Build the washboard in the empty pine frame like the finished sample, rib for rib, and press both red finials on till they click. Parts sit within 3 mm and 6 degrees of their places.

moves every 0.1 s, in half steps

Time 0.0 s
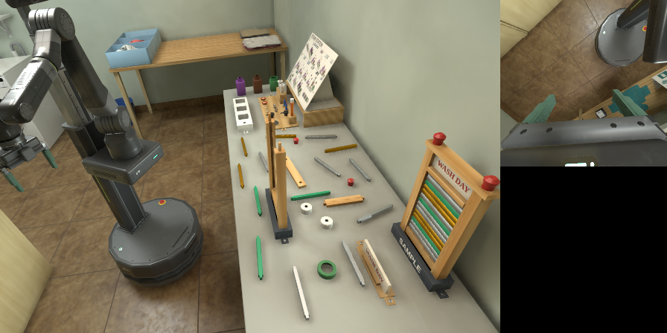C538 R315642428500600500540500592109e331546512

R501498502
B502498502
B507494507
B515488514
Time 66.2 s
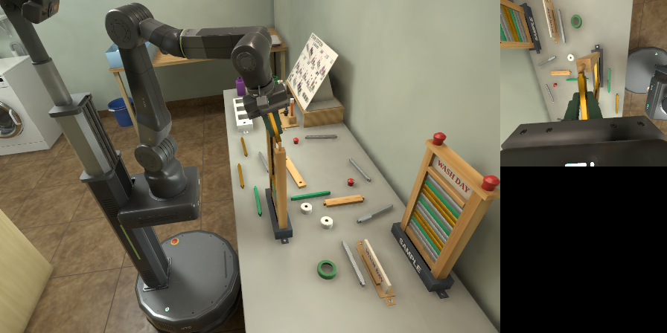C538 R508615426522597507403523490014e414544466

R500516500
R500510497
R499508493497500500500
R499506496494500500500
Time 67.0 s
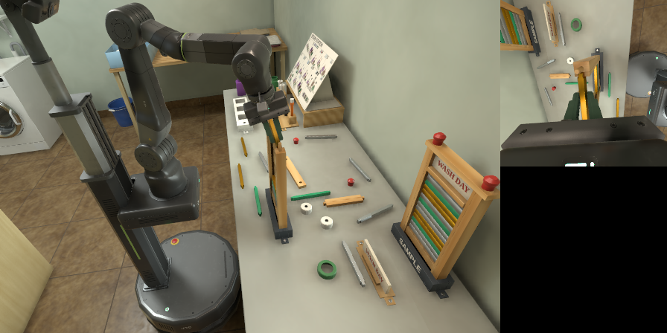C538 R508619425523597503403523489014e414544466

hold
hold
R498518501
R498540501
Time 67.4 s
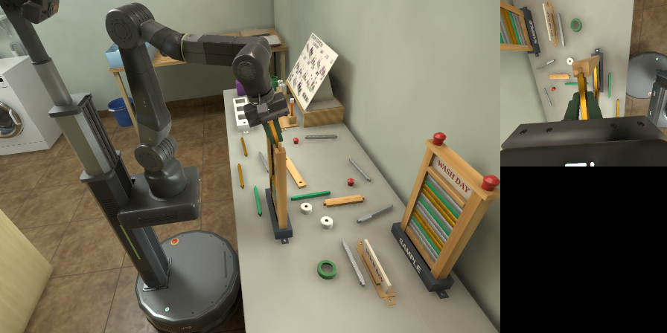C538 R508622425523597503403523489014e414544466

R498564501
R498578501
R498588501
R498590501
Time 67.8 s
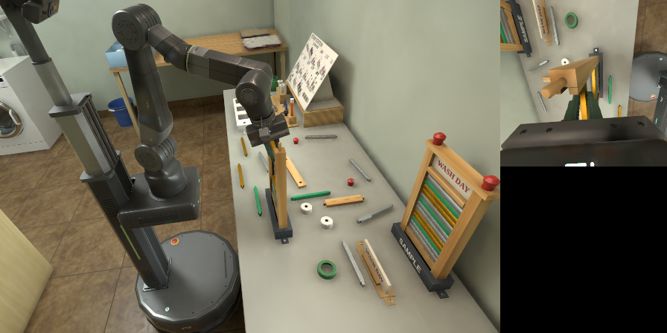C538 R508639425523597503403523489014e418545464

R498590501
R498588501
R498588501
R497588503
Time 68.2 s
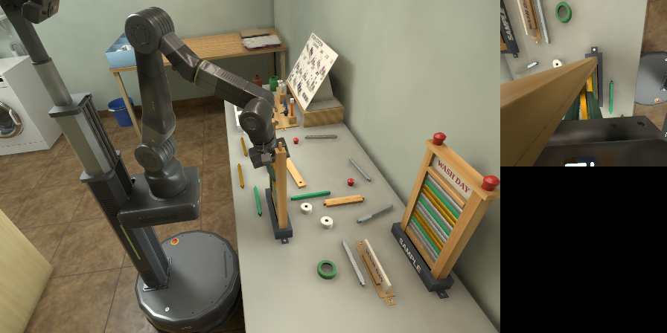C538 R508659426523597503403523489014e427547462

R497578503
R498566501
R498548501
R498532501500500500514
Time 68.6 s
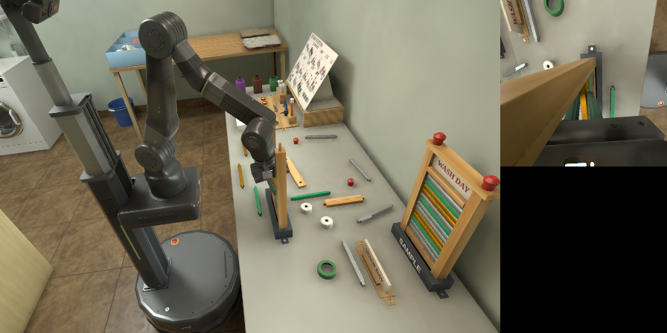C538 R508672426523597503403523489014e436550459

R498514501
hold
hold
hold
hold
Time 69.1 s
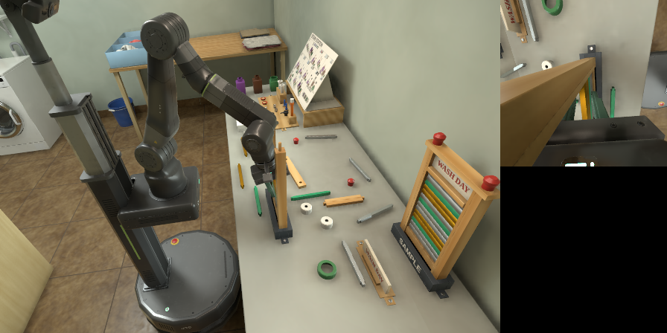C538 R508673426523597503403523489028e437551459

R498472501
R498442501
R501410504
R511392509500498500500
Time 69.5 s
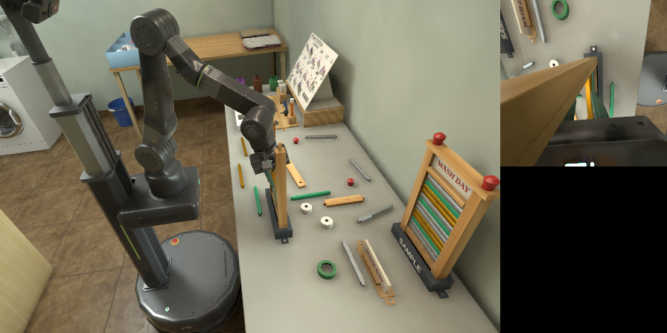C538 R508659426523597503403523489028e430548461

R530384522
R552392534500496500500
R576426550500494500500
R598464563502494499500
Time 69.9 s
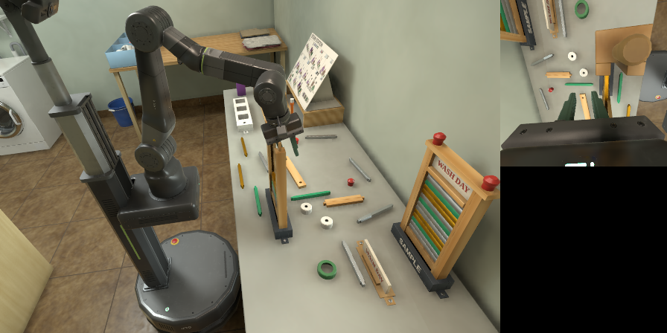C538 R521640434523597503404523485028e427547464

R607504571502496499500
R606530569500496497500
R602548567500494497500
R601556566502494499500
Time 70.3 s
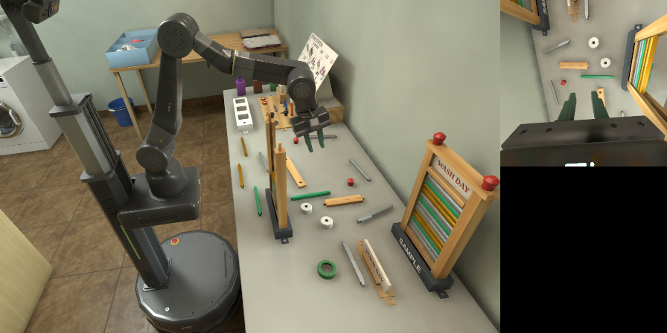C538 R544647449523597504405524482028e444553467

R598564563502494499500
R595568563500494497500
R595568563
R595566563500496497500
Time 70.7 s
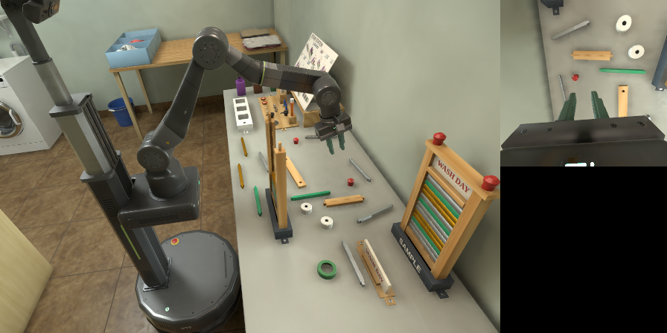C538 R565660462524597505405524479028e464565472

R595566563502494496500
R594566561
R587562557500496497500
R578556549
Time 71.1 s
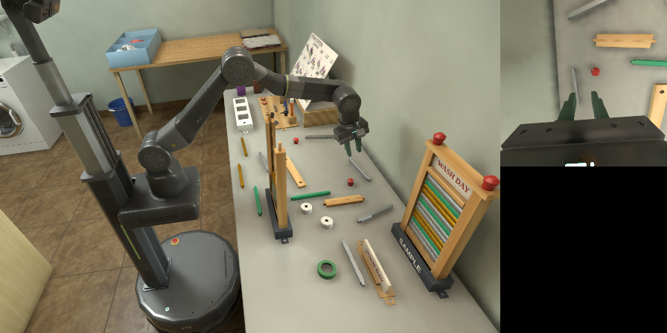C538 R584674475524597506406525475028e481582478

R557544535
R534534521502500499500
R514516509
R503504503
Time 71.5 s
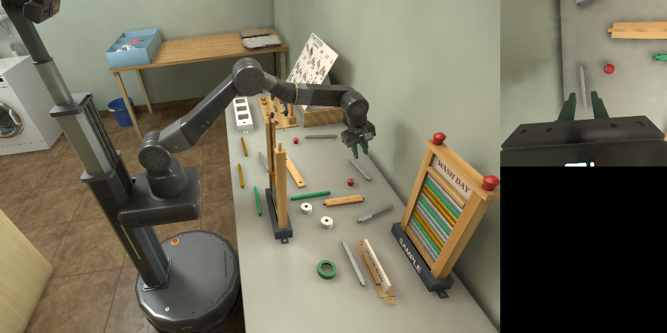C538 R591680479525597507407526475028e489593481

hold
hold
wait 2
R497498497
hold
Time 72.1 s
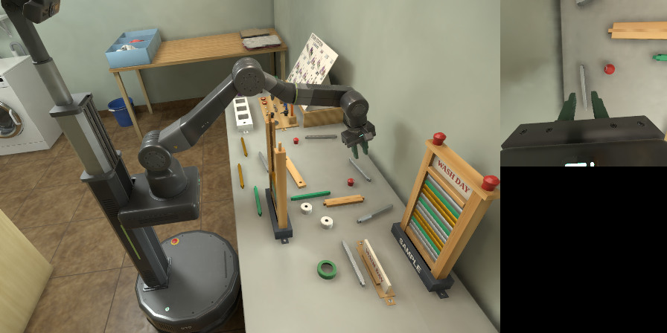C538 R591680479525597507407526475028e489593481

hold
hold
R504522502
R511548504
R518572505
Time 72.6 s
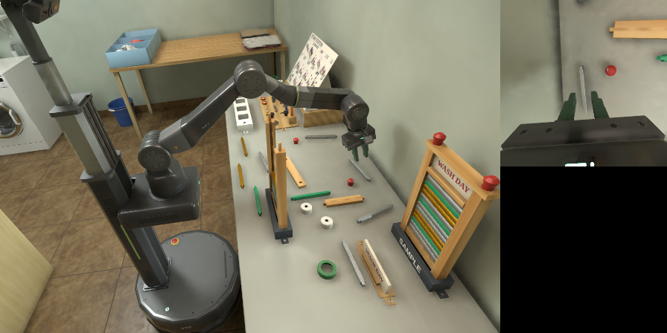C538 R592685479525597507407526475028e491596481

R520580504500498500500
R518576505
R514562504
R510544505
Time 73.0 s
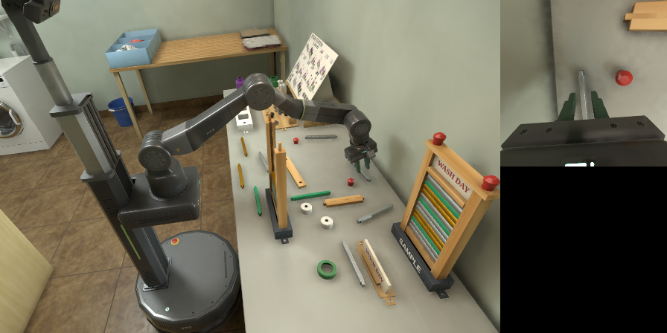C538 R597701480524597507407525474028e497608482

R507530502
R503514500
hold
R497498500
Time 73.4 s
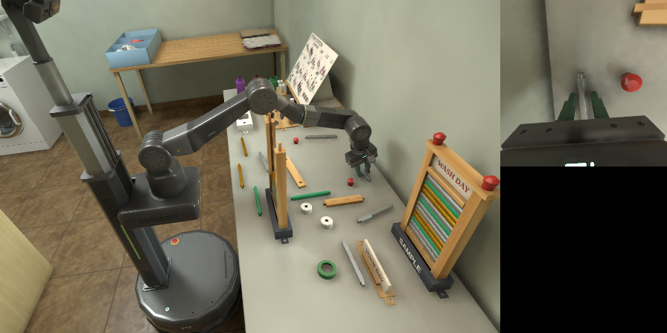C538 R598705480525597507407526474028e498611483

R497498500500500500472
hold
hold
hold
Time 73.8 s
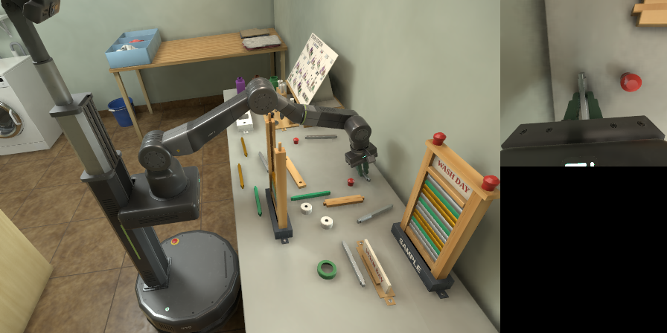C538 R598705480524597507407525474014e498611483

hold
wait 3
R497474500
R495446497
R482414489
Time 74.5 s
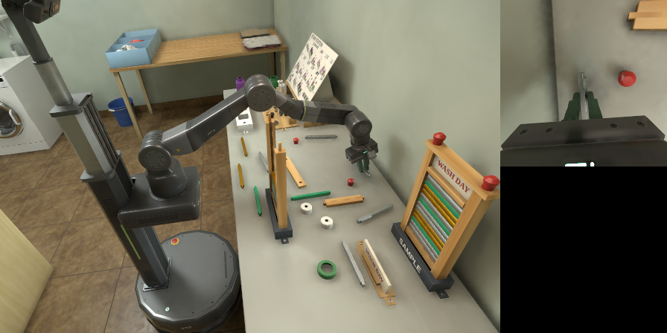C538 R597698480525597507407526474014e497608482

R466398479
R451388471
R441390467500500500500
R437392462
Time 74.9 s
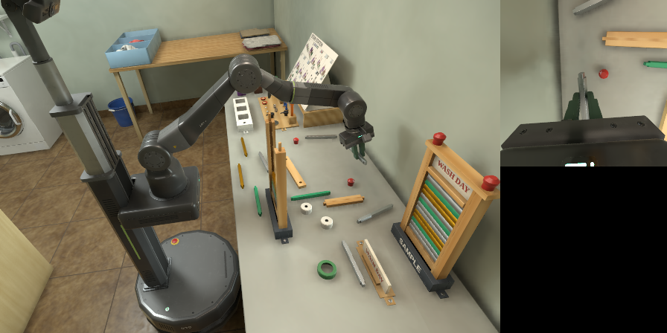C538 R587675474525597507407526474014e486589479

R435394459
R433396460
R430396460500502500500
R430396460501504502500
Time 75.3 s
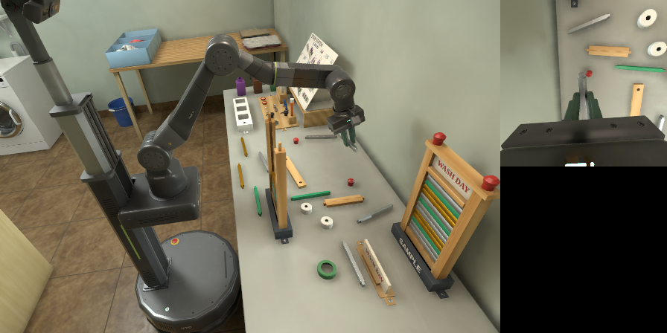C538 R572653465526596507407526475014e471571474

R432396459501504502500
R430398457501504502500
R428398457501506502500
R426400456501506502500
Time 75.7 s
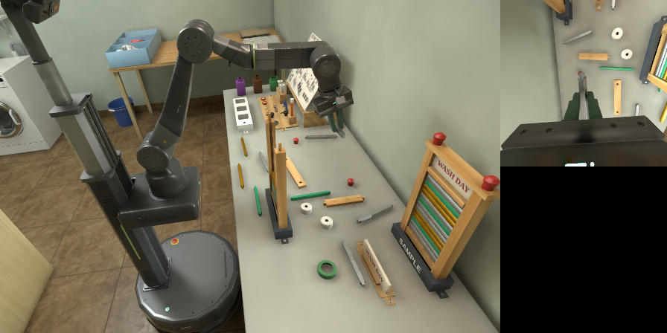C538 R558631456525597507406526479014e455559470

R425404454501506504500
R422408454501506504500
R420410451501506502500
R414416448501506502500
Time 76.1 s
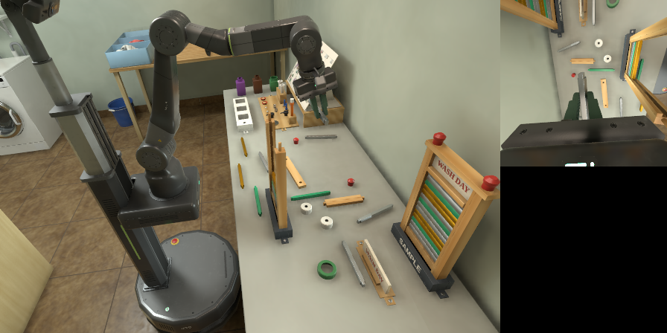C538 R541612445524597507405525484014e439551467

R407426446501506502500
R402440443501504502500
R398452438501504502500
R398474438500506503500
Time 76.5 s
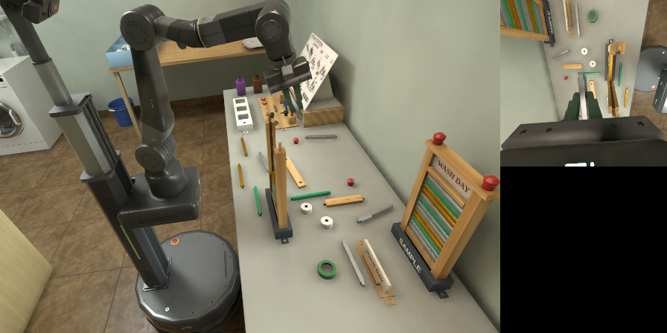C538 R520600433524597507404525487014e423546465

R404496443
R430524460501502502500
R460542476501502502500
R486540491
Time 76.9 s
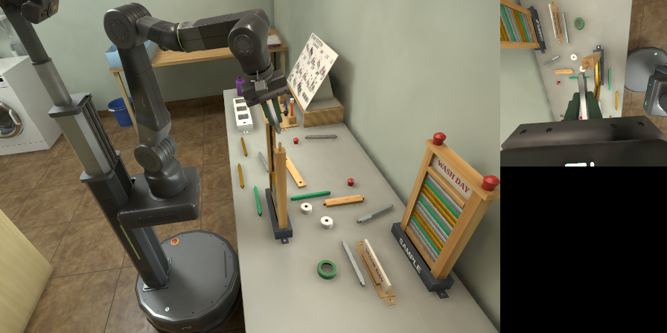C538 R507606425523597507403524490014e413544466

R496526498
R498512501
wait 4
R500498503
hold
R500500503
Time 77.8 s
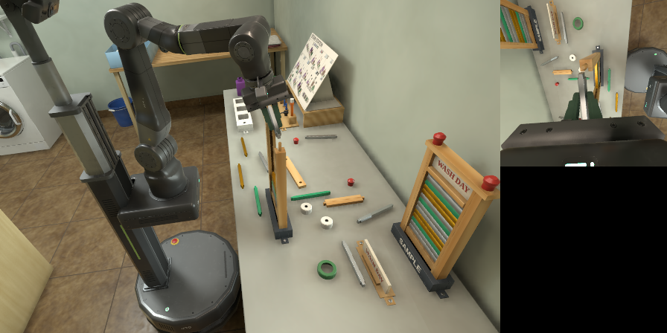C538 R508608425523597507403524490014e413544466

hold
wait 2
R498514504
R498530504
R498534504
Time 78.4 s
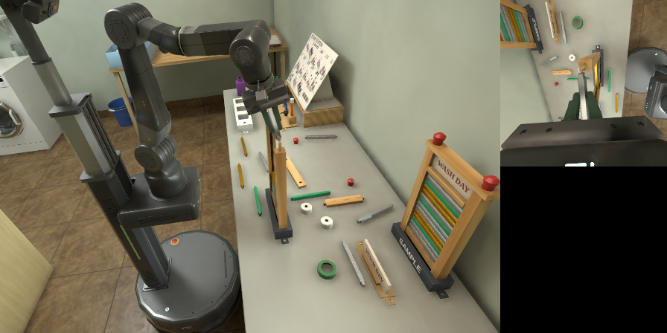C538 R508612426523597507403524490014e413544466

R498528504
R500522503
R498516501
R499510498
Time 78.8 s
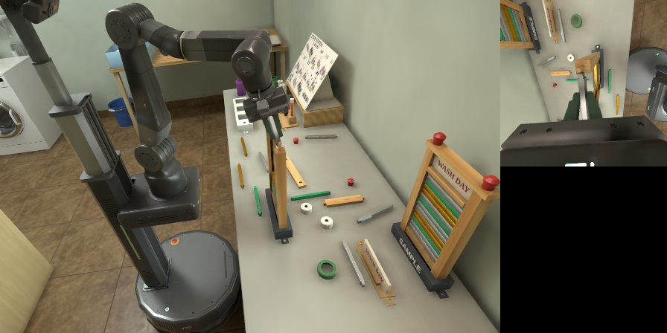C538 R508617426523597507403523490014e414544465

R500506494498500501500
R500506494496500501500
R499504498494500500500
R497502503493502498500
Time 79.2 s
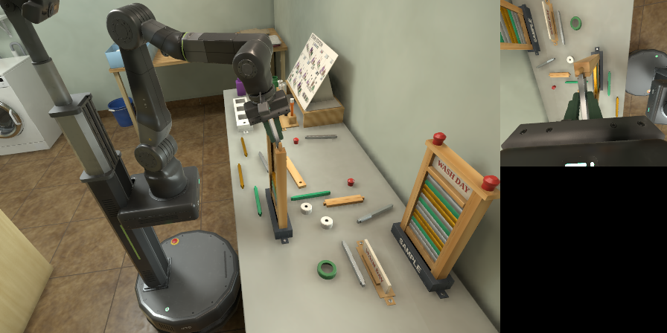C538 R508618425522597505403523489014e414544465

R497504503
hold
hold
hold
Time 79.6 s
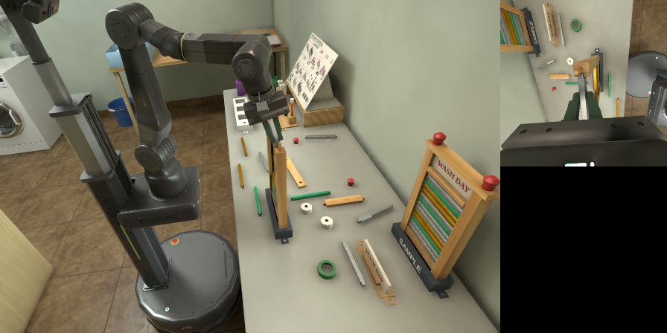C538 R508619425523597503403523489014e414544466

R498522501
R498546501
R498572501
R498588501
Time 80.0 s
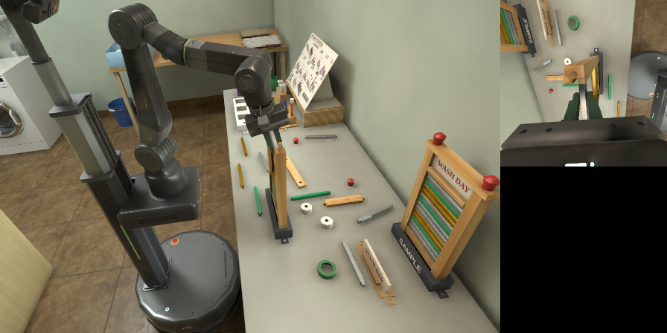C538 R508631425523597503403523489014e416545465

R498598501
R498598501
R500598503499498498500
R500596503
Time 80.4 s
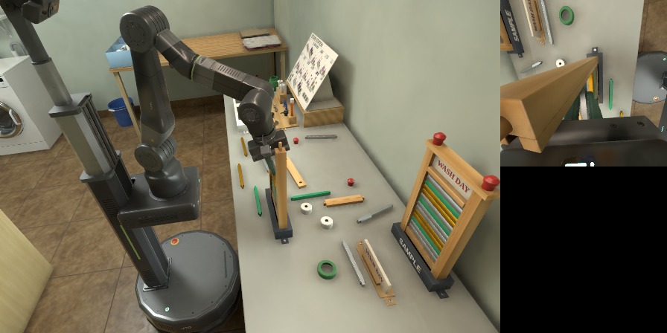C538 R508652425523597503403523489014e424546463

R497590503500500500500
R497578503
R498556501
R498536501500500500514
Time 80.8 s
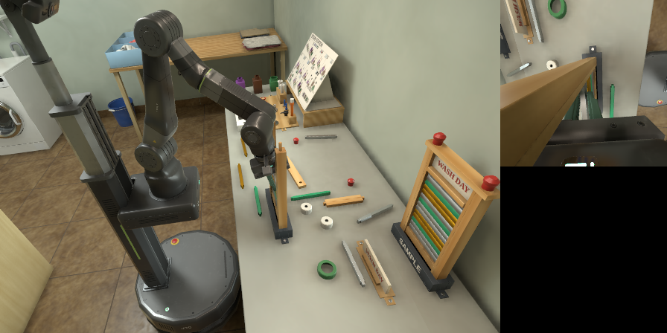C538 R508667425523597503403523489014e433549460

R498518501
hold
hold
hold
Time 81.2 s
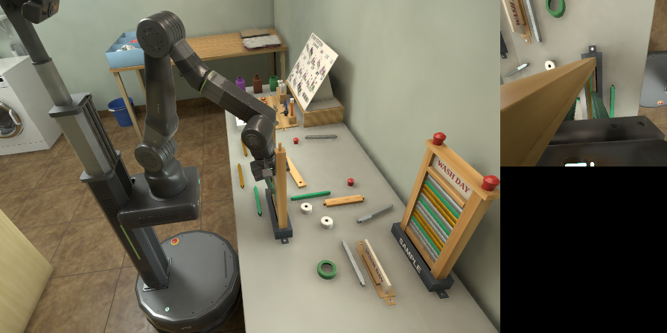C538 R508669426523597503403523489028e435550459

hold
hold
hold
R498474501
R498446501500498500500
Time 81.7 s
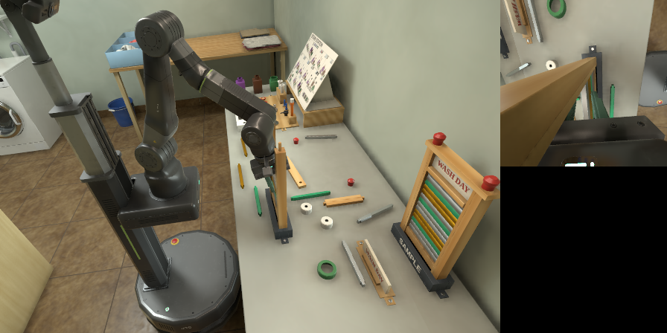C538 R508665425523597503403523489028e433549460

R504414507500492500500
R512398516498486501500
R529396536498480501500
R549410556500474503500
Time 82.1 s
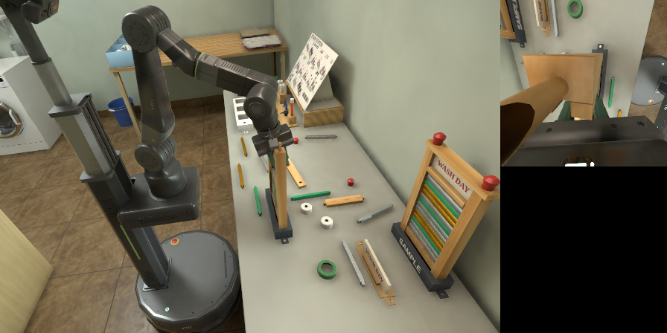C538 R512645431522598505405522477028e425546463

R570440574498472504500
R582472587498470504500
R586500592500468503500
R585516593501468502500
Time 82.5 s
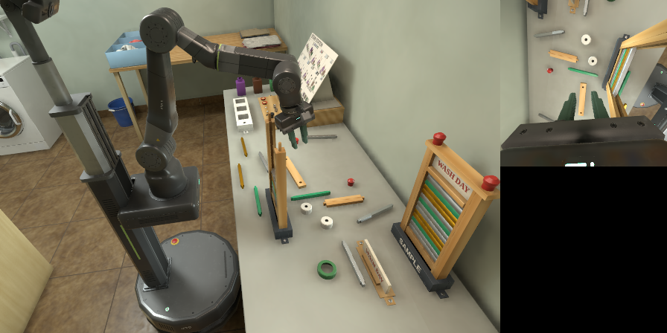C538 R530640449517598508412519456028e434549467

R582526596501466502500
R577530597502466499500
R572534599502464499500
R566534602502464499500
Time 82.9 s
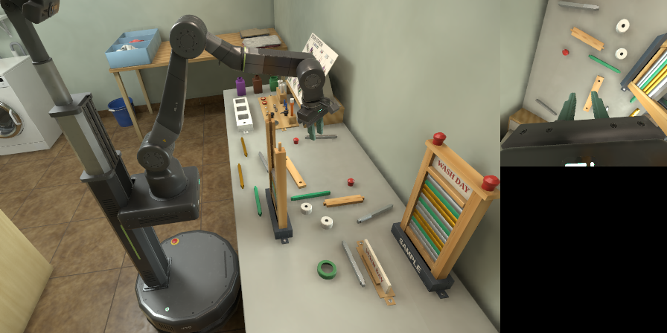C538 R546647470513598513426518435028e450556473

R561538606503464500500
R557540607503464500500
R550542608503464497500
R546542609503466497500
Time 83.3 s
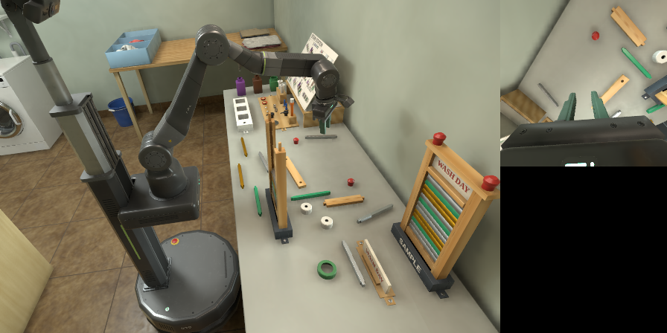C538 R558656493510598517446520418028e463566482

R540542612503466497500
R538546613504466499500
R534546614506468498500
R533546613505470496500
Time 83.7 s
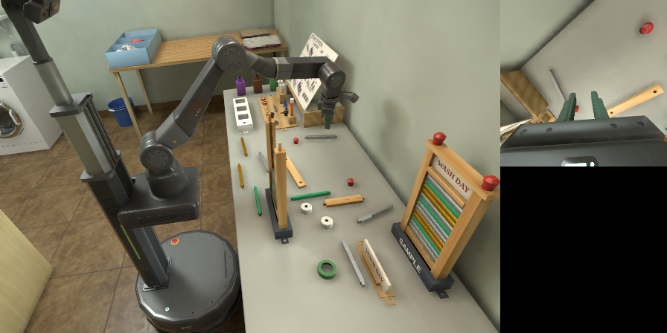C538 R567666517506598521468522408028e474577493

R530546612505472496500
R528546611503474497500
R527542604503476497500
R526538589505480496500
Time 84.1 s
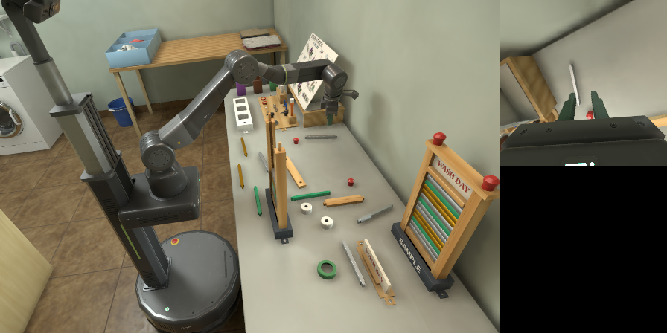C538 R573675540503597524486524404028e482592505

R517532562504486499500
R509524540503492500500
R505512517502496499500
hold
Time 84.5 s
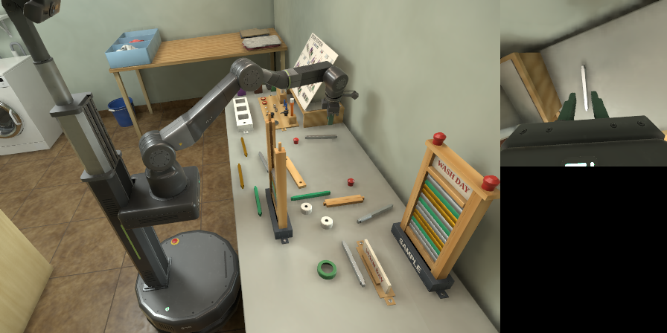C538 R575680548502597525492525404028e486602510

hold
hold
hold
R497498497
R496496495
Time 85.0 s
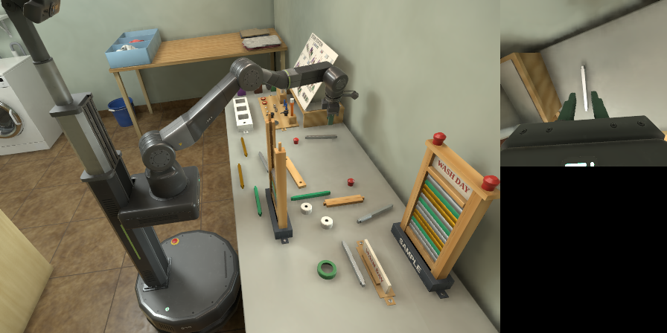C538 R575680548502597526492526404028e486602510

hold
hold
hold
R498522504
R498548510
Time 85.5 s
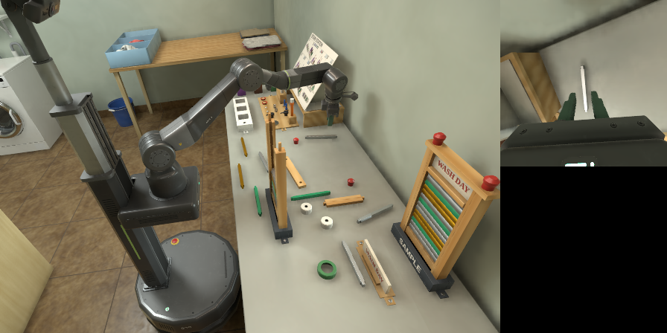C538 R575683548502597526492526404028e486602510

R496572514
R499578517
R499576517
R499564514
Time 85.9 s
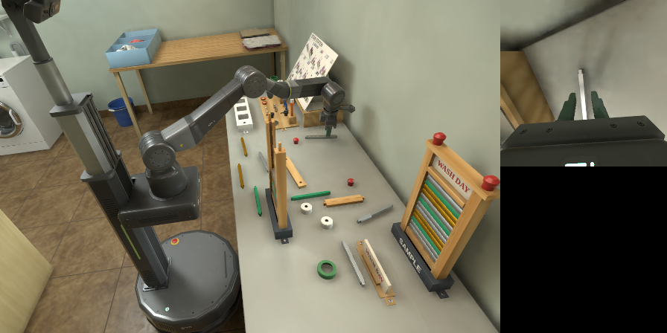C538 R575699552502597525492526404028e489610514

R499544511
R498530507
R500514503
R499504498
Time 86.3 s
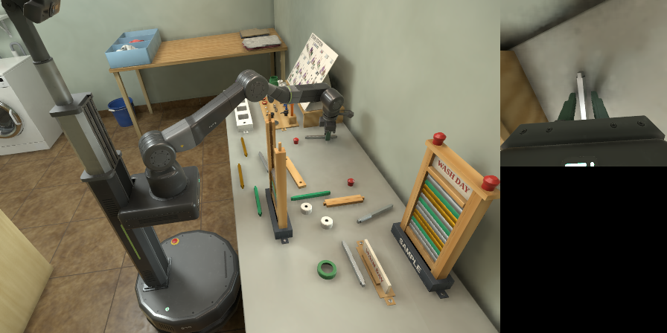C538 R575705554502597526492526404028e490615515

hold
R497496497500500500472
hold
hold
hold
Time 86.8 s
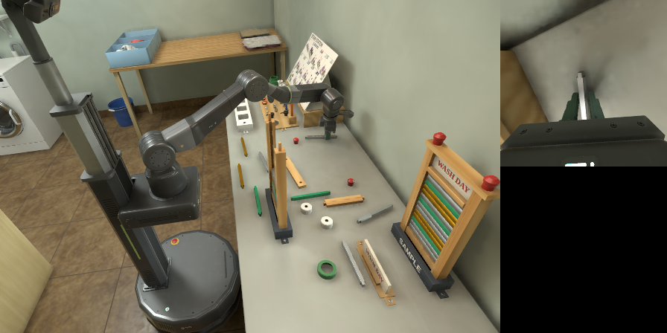C538 R575705553502597525492525404014e490615515

hold
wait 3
R497472497
R495446494
R486418478
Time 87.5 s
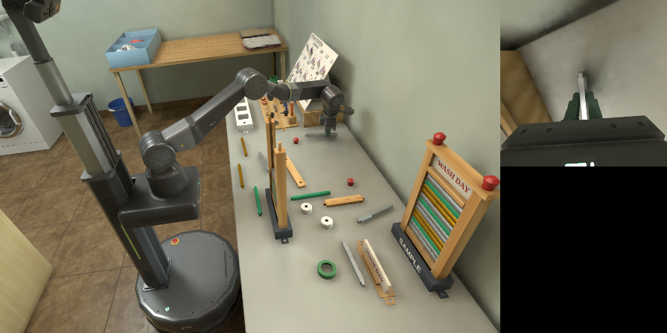C538 R575700553502597525492526404014e489611515

R476404457
R464396438
R456402426
R453408422
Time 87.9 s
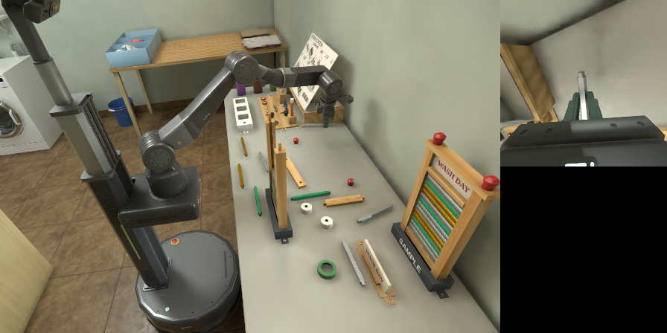C538 R568680542503597526492526404014e481591507

R451410418
R450412416
R449412415
R449414415
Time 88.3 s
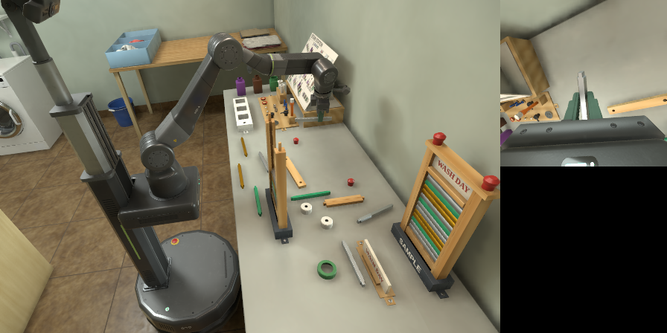C538 R558661524503597526492526404014e469573495

R449416412
R449420409498504501500
R449420409498510501500
R449422409497522503500
